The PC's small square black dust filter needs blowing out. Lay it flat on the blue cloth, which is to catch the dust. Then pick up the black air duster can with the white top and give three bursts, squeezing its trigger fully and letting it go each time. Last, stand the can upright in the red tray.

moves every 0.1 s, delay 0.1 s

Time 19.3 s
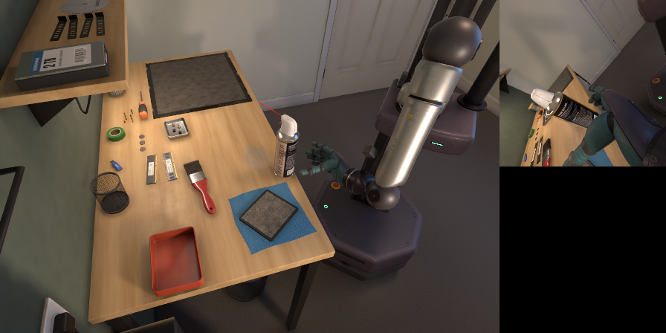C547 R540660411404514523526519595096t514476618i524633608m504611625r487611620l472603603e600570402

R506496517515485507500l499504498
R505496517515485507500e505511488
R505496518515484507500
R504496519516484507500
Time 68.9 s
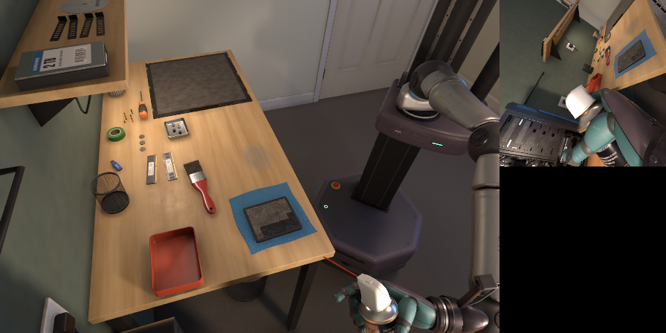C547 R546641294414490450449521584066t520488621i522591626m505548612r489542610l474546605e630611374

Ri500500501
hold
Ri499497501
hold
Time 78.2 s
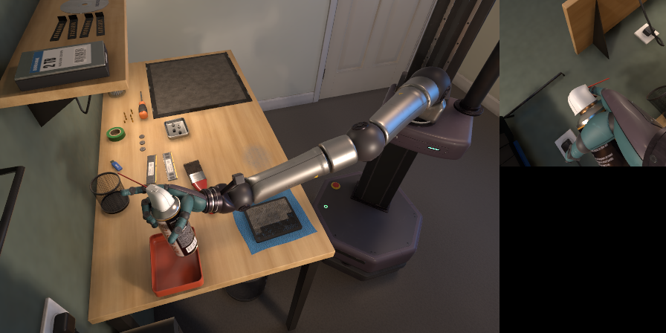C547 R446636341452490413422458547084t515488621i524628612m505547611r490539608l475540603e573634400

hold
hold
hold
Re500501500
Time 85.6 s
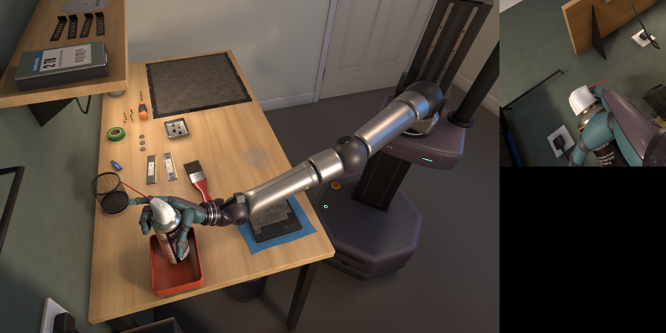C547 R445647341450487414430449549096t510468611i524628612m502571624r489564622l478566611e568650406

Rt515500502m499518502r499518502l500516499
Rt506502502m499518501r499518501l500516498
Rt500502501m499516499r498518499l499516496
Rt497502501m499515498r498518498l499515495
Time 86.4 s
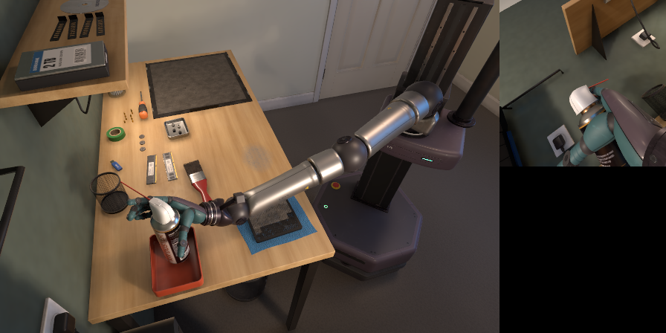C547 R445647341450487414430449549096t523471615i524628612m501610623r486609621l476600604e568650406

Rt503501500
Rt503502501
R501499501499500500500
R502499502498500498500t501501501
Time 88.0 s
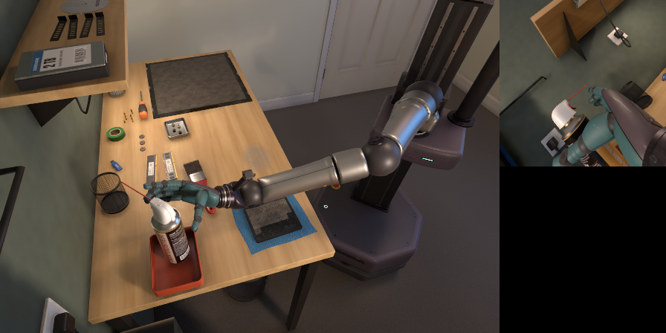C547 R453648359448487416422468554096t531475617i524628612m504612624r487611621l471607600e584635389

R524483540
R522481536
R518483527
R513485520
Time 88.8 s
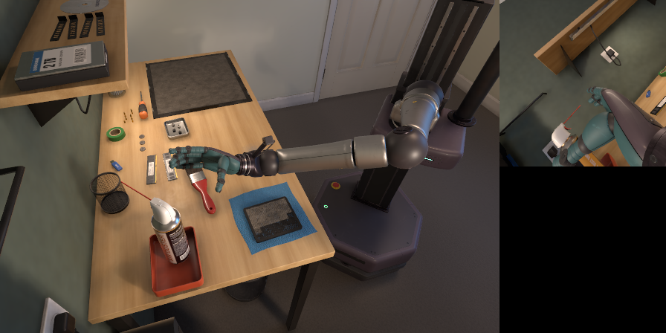C547 R464640377448487416422469554096t531475617i524628612m504612624r487611621l471607601e591626386

hold
hold
R500500501
hold
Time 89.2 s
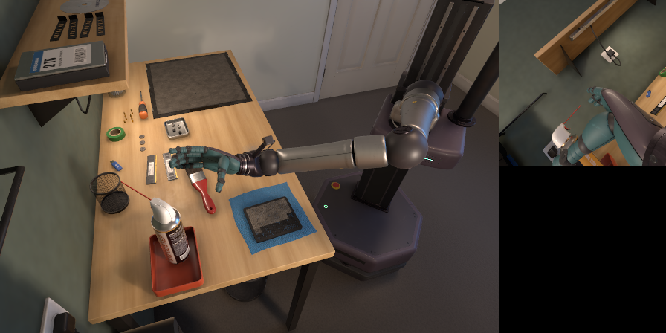C547 R464640377448487416422469554096t531475617i524628612m504612624r487611621l471607601e591626386

hold
hold
hold
hold
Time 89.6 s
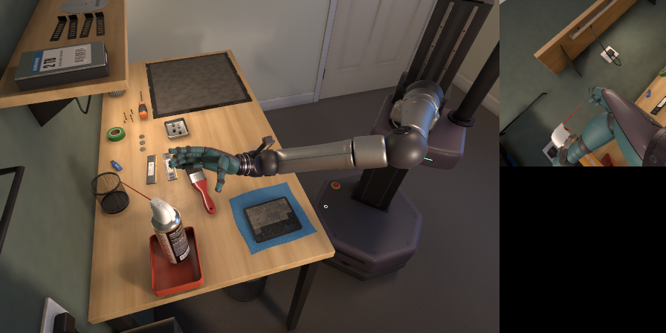C547 R464640377448487416422469554096t531475617i524628612m504612624r487611621l471607601e591626386

done
